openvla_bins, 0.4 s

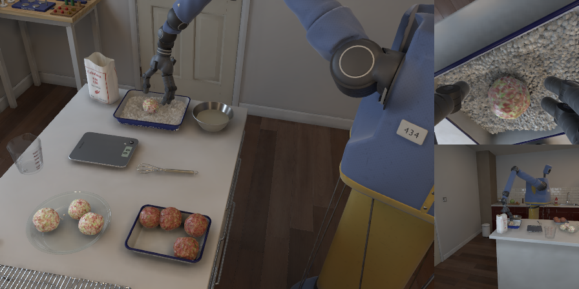R -262 -216 1717, -23 87 43, 78 43 -45, 98, tips 0 -61 176, 15 59 178, -15 59 178. Base. Camera 1890, 6 -78 -62

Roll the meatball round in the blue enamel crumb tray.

127 124 124 168 150 104 164 128 128 128 128 128 128 128 128 128 128 128 128
